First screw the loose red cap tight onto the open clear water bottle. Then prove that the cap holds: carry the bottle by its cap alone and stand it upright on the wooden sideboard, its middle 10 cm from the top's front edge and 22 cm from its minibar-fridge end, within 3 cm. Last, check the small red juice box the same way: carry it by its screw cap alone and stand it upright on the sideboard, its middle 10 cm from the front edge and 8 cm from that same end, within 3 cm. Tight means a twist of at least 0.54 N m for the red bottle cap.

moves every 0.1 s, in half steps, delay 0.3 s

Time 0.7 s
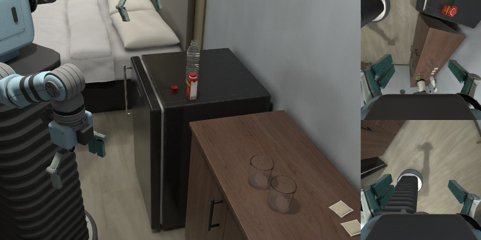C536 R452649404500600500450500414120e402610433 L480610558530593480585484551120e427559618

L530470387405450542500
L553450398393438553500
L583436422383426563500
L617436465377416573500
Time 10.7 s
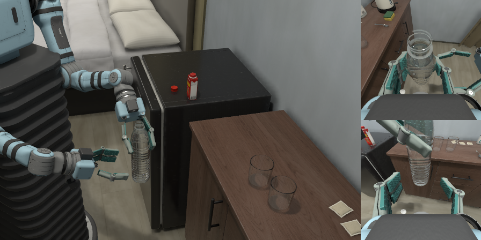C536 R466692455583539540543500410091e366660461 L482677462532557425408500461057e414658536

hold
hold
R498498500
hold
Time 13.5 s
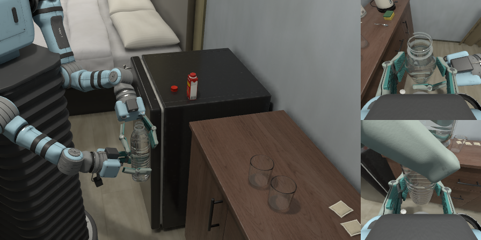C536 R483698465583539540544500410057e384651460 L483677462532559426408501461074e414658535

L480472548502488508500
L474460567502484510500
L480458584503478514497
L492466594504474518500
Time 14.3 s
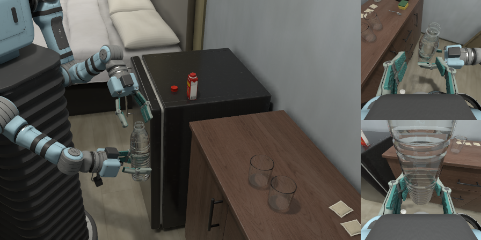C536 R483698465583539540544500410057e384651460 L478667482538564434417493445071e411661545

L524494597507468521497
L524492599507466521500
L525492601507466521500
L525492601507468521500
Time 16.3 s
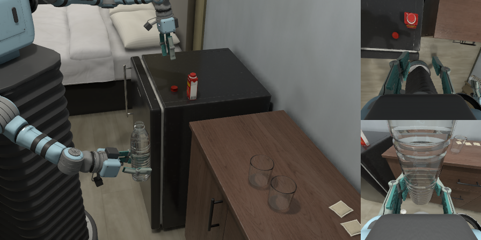C536 R483698465583539540544500410057e384651460 L504657589514599493537488408055e439611615

L516522572509474514500
L511520549508482510500
L506514527508490506500
L502506510
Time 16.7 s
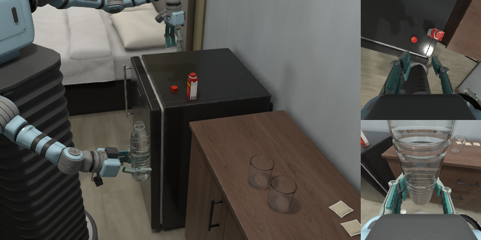C536 R483698465583539540544500410057e384651460 L508659611504600496559494419052e446613608

hold
hold
hold
hold
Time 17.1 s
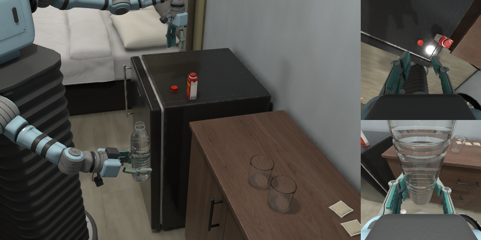C536 R483698465583539540544500410057e384651460 L510661616499600498564499423052e452611601

hold
L500500500
hold
hold
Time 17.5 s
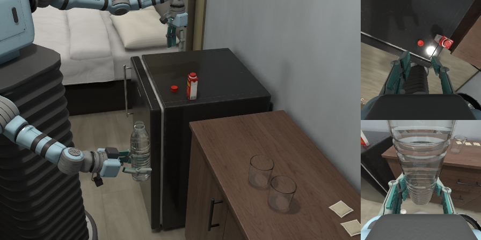C536 R483698465583539540544500410057e384651460 L510661616500600500564500423052e452612601

L498500500
R498504500 L498506500
R498516500e498518500 L498518500e500518500
R498530498e497536503 L498530500e500534500
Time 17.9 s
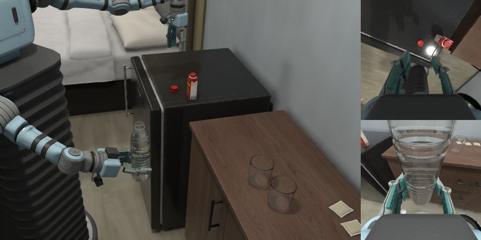C536 R483698465583539540544500410057e384651460 L510661616500600500564500423052e452612601

R500544498e498548500 L498544500e500546500
R502548500e503542497 L500548500e500548500
R500550500e505540497 L500552500e500548500
R500546498e502542500 L498546500e500546500
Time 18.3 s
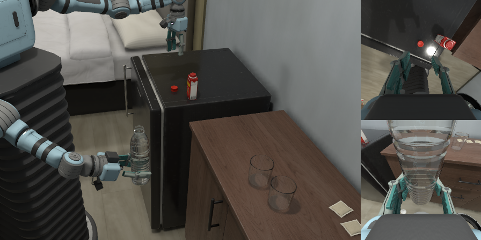C536 R483704465583539540544500410057e384654460 L510667616500600500564500423052e452615601

R500542498e500544500 L498540500e498544500
R498540500e498546502 L498540500e500544500
R498538500e497546503 L498540500e500544500
R500540500e498544502 L498540500e500544500
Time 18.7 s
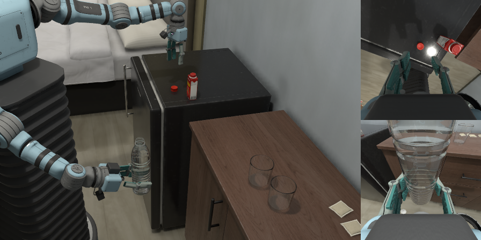C536 R483715465583539540544500410057e385663459 L510678616500600500564500423052e452626600

R500544500e500544500 L498546500e500546500
R500540500e498546502 L498542500e500544500
R498542500e498546502 L498542500e500544500
R498538498e497546503 L498538500e500542500
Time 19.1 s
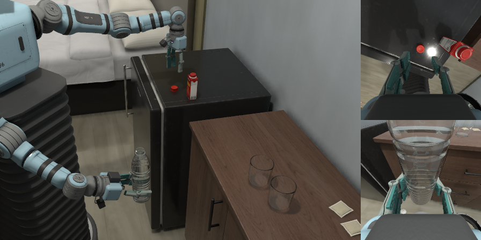C536 R483724465583539540544500410057e385673459 L510688616500600500564500423052e452635600

R500528498e492550508 L498530500e500538502
R500514500e493534506 L498516500
Re497512503
R498496500
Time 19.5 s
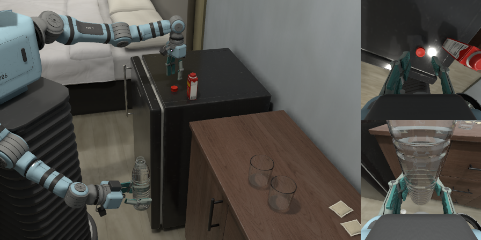C536 R483733465583539540544500410057e384683459 L510696616500600500564500423052e452645601

L498500498
hold
hold
L498522498500500500497
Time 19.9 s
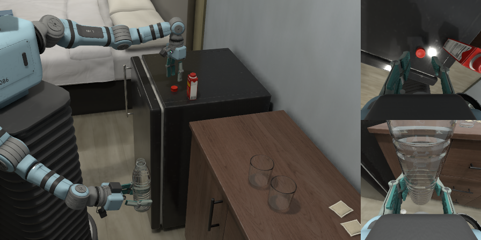C536 R483734465583539540544500410057e384687460 L510698616500600500564500423052e452648601

L496542499
L496550499500500500495
L498552498
L500544498502500498500
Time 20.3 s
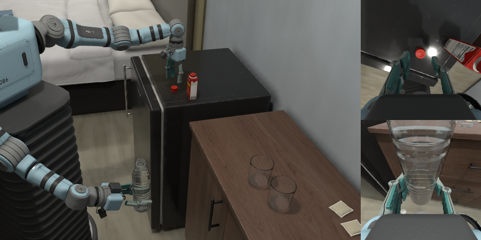C536 R483735465583539540544500410057e384687460 L510701616500600500564500423052e452649601

L500532500
L498518500
hold
hold
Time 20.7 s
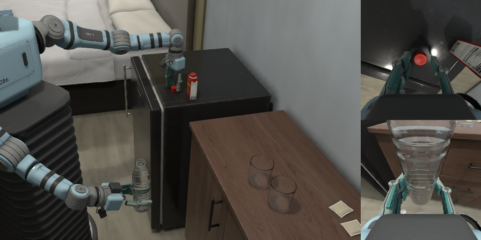C536 R483735465583539540544500410057e384687460 L509711615500600500564500423047e451653599

L500498500500500500469
hold
L498500500
hold
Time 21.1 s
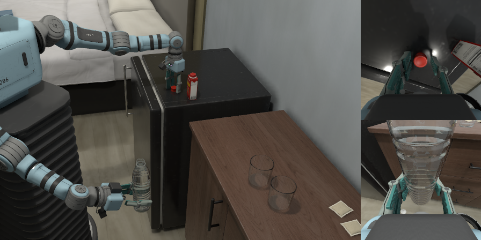C536 R483735465583539540544500410057e384687460 L509713615500600500564500423047e451654599

L498498500
L498484500
L498470500
L498464500
